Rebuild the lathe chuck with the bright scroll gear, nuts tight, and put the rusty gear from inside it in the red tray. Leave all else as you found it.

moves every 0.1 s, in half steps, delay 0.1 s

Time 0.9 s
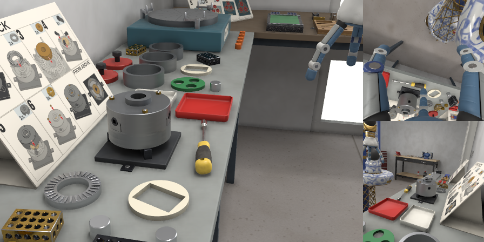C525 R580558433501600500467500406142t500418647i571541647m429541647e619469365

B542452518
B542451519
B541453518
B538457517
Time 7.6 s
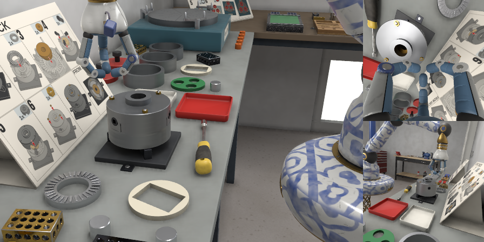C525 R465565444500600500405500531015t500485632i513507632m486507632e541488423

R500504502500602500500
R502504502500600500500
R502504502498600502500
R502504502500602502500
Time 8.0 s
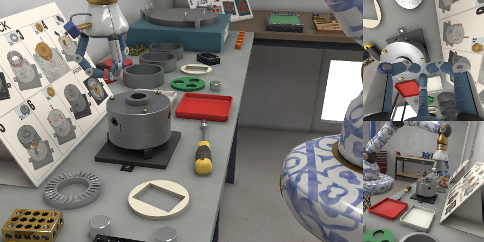C525 R465566444501600500455500589015t500485632i513507632m486507632e540488419

R502504502500602500500
R502504500500600500500
R502504502500600500500
R502504502500600500500
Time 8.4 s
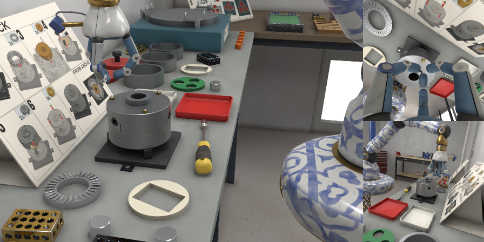C525 R465567445500600500531500595015t500485632i513508632m486507632e539489415

R500504502500600502500
R500504502500602502500
R502504502500600500500
R502504500500596500500
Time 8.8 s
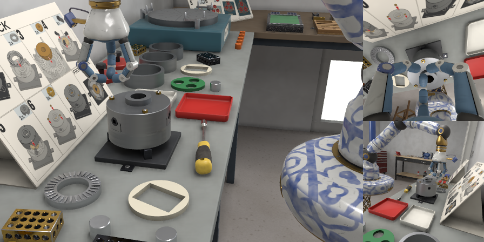C525 R465568445500600500589500546015t500485632i513508632m486507632e537491411

R502504500500584502500
R502502502500558502500
R500502502500534500500
hold
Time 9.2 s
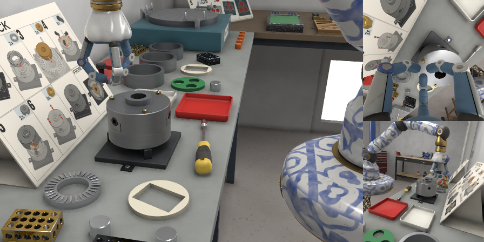C525 R466569445499600500599501486015t500485632i513508632m486507632e536492407

R500500498
R500498500500500500500
hold
R500500500
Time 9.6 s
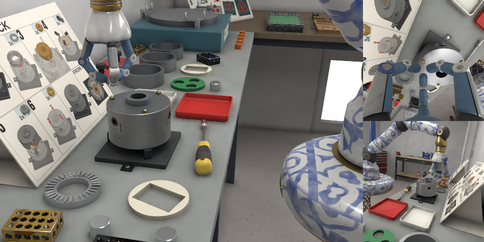C525 R466569445500600500598500480015t500485632i513508632m486507632e536492407

hold
hold
R502514498
R502530498
R502530498
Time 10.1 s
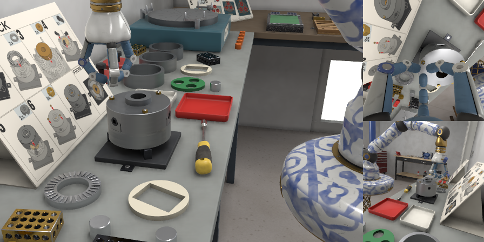C525 R466570445500600500598500480015t500485632i513508632m486507632e536492407

R502524500
R500512500
hold
hold
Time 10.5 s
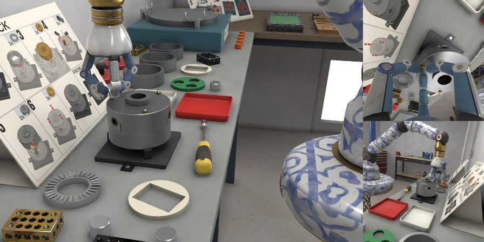C525 R466576445500600500598500480015t500485632i513508632m486507632e535493407

hold
R500502500
R500504500
R500506500
R502506500
R502506500
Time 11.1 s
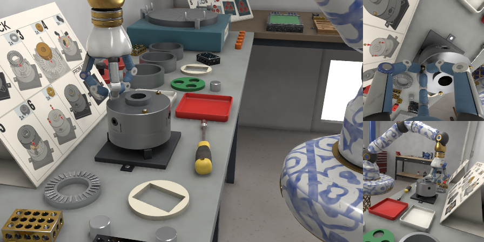C525 R466576445500600500598500480015t500485632i513508632m486507632e535494406

R500506500
R500506500
R500506500
R500506500
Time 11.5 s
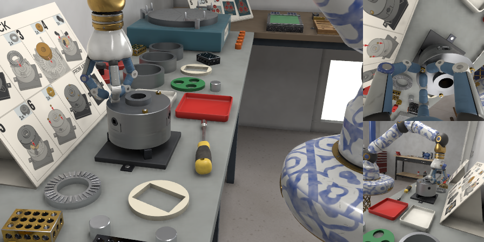C525 R466578445500600500598500480015t500485632i513508632m486507632e534494406

R500506500
R500500500m500501501
hold
Ri501501501
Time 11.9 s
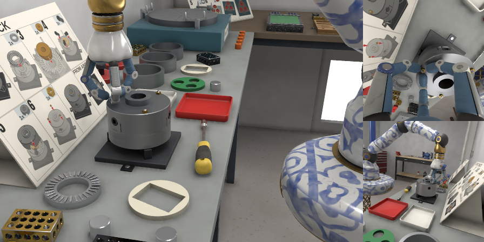C525 R466578445500600500598500480015t500485632i513507632m487507632e534494406

hold
Ri501501501m500501501
hold
R500500500500500498500m500501502
R498496500497494488500
R496494500494484481500i501500501
R496496502492462481500i500499500m499500500
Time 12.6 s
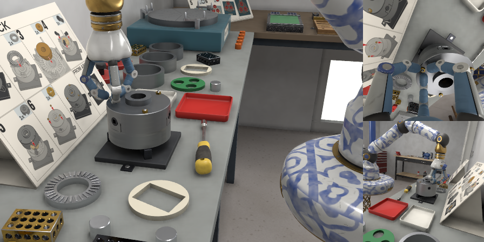C525 R466578444504600499598496482015t500485632i514508633m487508633e533496407

R500498500491442487500m500499499
R500500500491440491500
R500500500491452493500
R500502500494472497500
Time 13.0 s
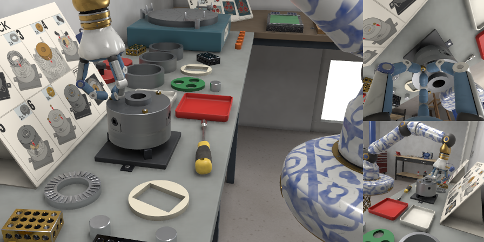C525 R466577445516599497597485519015t500485632i514507633m487508633e528500412

R500504500t500502500i497499500m502499500
R500502500t500505500i495498500m505497500
R500500500500500500500i495498500
R500500500t500504500i499500499m505497499
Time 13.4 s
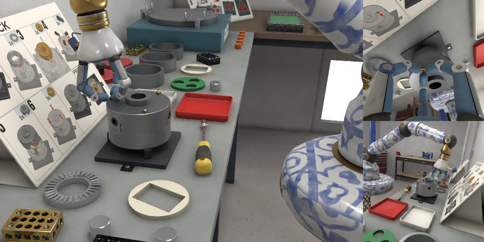C525 R466578445517598496594485531011t500487632i512507633m488507633e527501413

Rt500499500m505497499
Rt500501499i497498498m503499498
R500502502500496500500t500503498i494496497m505497496
R500502502492458501500t500504498
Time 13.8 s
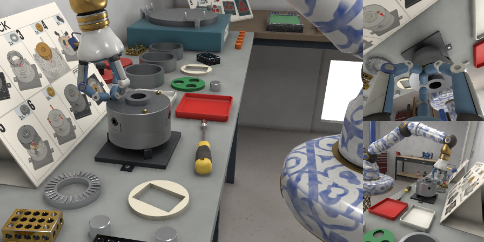C525 R466577445518598496593485533005t500488632i509506632m492505633e527501413

R500502500484412502500i496497498m504498497
R500502500482392504500
R500502500480388504500t500504497i495497497m504497496
R500502500480388504500t500505497i494496496m505497496
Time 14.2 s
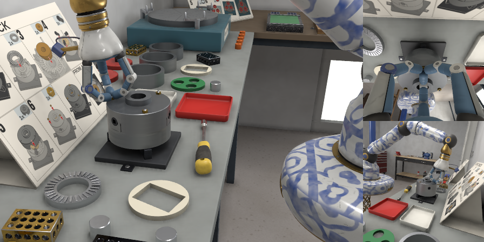C525 R466577445518598497555493583005t500489633i509506632m492505632e528500417

R500502498480388504500
R502502498480386504500t500506496i493495495m507496495
R502502498480386504500
R502504498480388502500i492493494m508494494
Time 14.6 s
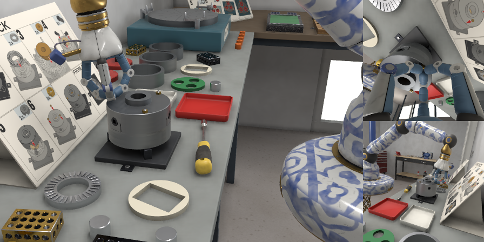C525 R466577445517598497472508596005t500489632i509506632m492505632e530498421

R502504498480388502500
R502504498480388504500
R504504498480388504500
R504504498480388504500
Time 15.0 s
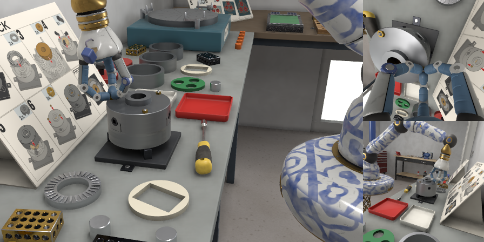C525 R465577445517599497410517540005t500489632i509506632m492505632e531498426

R504504498480388502500
R504504498480388502500
R504504498480388504500
R504504498480388504500t500506495i491494493m507495495
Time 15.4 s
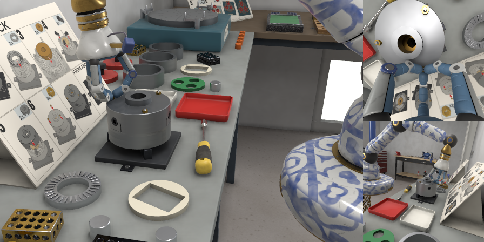C525 R465577445517599497411514456005t500489632i509505632m492505632e532498431

R504504498480386504500
R504504500480388504500
R504504500480388504500
R504504500480388504500
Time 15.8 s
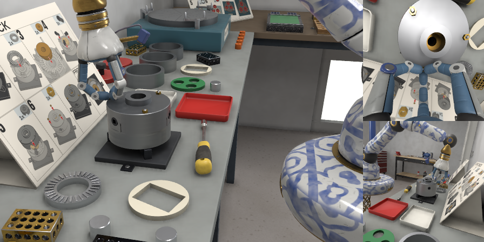C525 R465577445517599496476500403005t500489632i509505632m491505632e533498436

R504504500480388504500
R504504500482388504500
R504504500482394506500
R502504500488430503500
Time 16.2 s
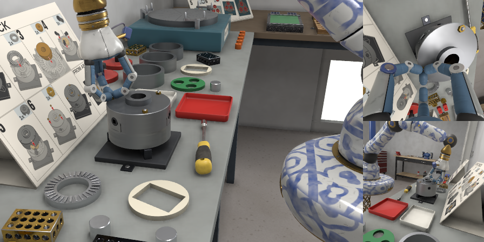C525 R466577445517598497557487419005t500489631i509505632m491505632e534499441

hold
R502504498498496500500
hold
Rt500505498i493495494m506496497
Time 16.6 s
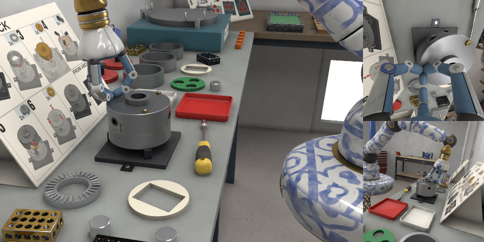C525 R466577445517599496573485434005t500489631i509505632m491504632e534500443

R500504500502508498500t500502499i497498498m502498499
R498502500504520498500t500499500i501500500m499500500
R498502500510554497500i501501500m499501500
R500500500516590496500t500497500i502501500m498501500
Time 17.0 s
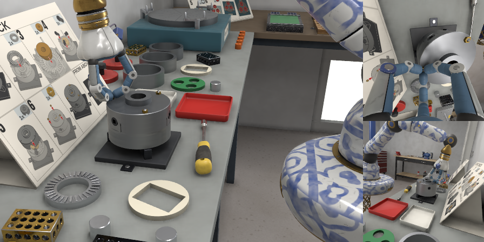C525 R466577445517598496564486425006t500488631i509505632m491505632e534500443

R500500500518606496500t500497500i502502500m497501500
R500500500518610496500t500499500
R500498500518610496500t500499500i503502500m497502500
R500498500518610496500t500499501i502501500
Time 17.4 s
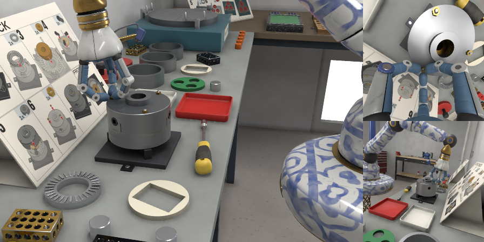C525 R465577445517599496489498401011t500486631i511507632m488506632e533498438

R500500500518610494500
R500500500519610494500
R498500500520610496500
R500498500518610496500
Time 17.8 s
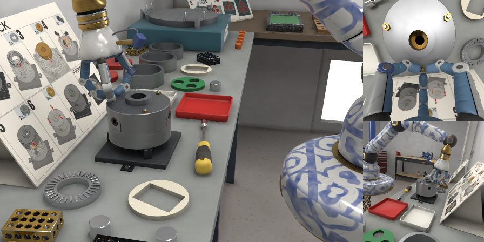C525 R465577445517599497419512443014t500485632i513507632m487507632e533498433

R500500502518610496500
R500500502518610496500
R500500500518610496500
R500500500518610496500
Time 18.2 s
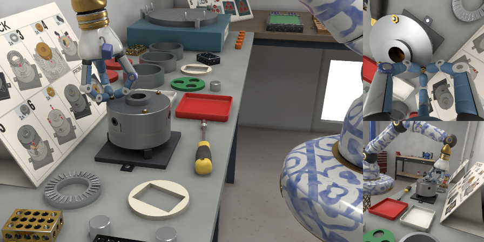C525 R465577445517599496405517525014t500485632i513508632m487507632e532497429

R500500500520610496500
R500500500520610496500
R500498500518610496500
R500498500518608496500
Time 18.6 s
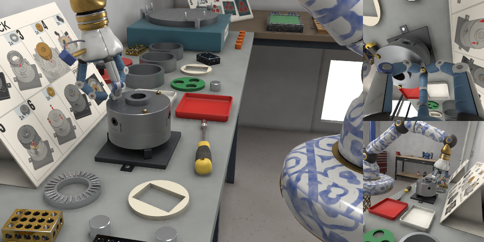C525 R465577445517598497458510590014t500485632i513507632m487507632e530498424

R502500500518608496500
R502500500518610496500
R500500502520610496500
R500500500520610496500t500502500i498499500m502499500
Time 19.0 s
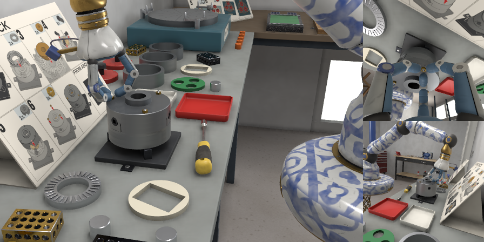C525 R465577445517598496539497592014t500485632i513507632m487507632e529499420

R500502498518610498500t500505500i496498500m504498500
R500502500518604498500
R500502502512568497500t500504500i496498500m504498500
R500502500504520498500t500504500i496497500m504498500
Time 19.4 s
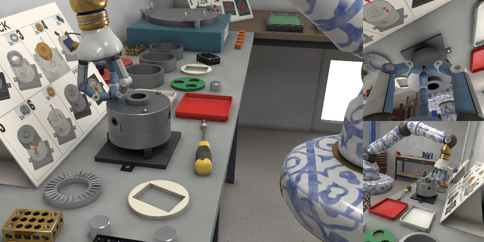C525 R465577445517598496593485533006t500490632i510506633m490506632e527501414

R500502500494460501500t500500499i499499499m501499499e500500500
R500502500486412503500t500502498i497498497m504498497
R500502500482390504500i496498496m505497496
R500502500480386504500
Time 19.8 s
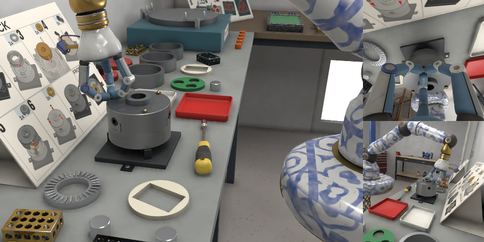C525 R465577445517598497572490569006t500490632i509505632m490505632e528500415

R500502500480388504500
R500502500482388504500t500503498
R500502500482386504500i495497497
R500502500480386504500t500504497m506497496
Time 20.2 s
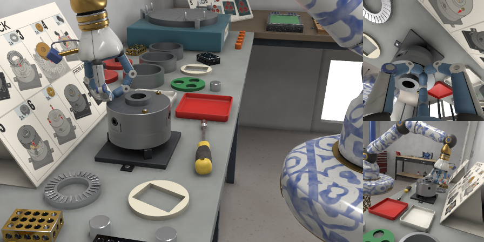C525 R465577445517599497494504600006t500490632i509505632m490505632e529498420

R500502500480388504500t500505497i494497496m507497496
R500502500482388504500
R500502500482388504500
R500502500482388504500
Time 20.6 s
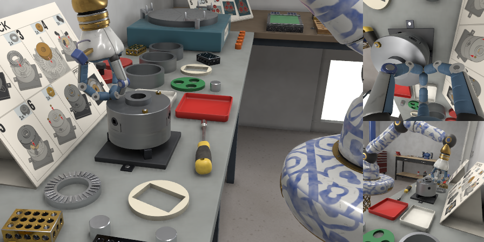C525 R466577445516599497420514559005t500490632i509505632m491505631e531497425

R500502500482388504500
R500504500482386504500
R500504500482386504500
R500504500482388504500
